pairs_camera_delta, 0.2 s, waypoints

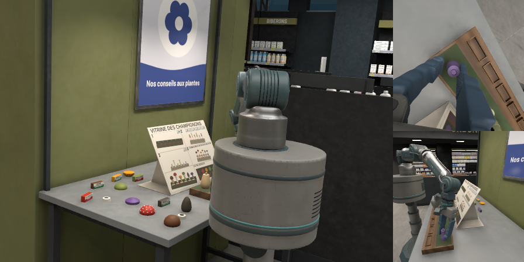R 257 166 2066, 21 97 15, 9 13 -99, 32. Base. Camera 569, 7 -98 -17

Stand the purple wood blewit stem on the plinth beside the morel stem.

position x=+0 y=-7 z=-4 grip=+8
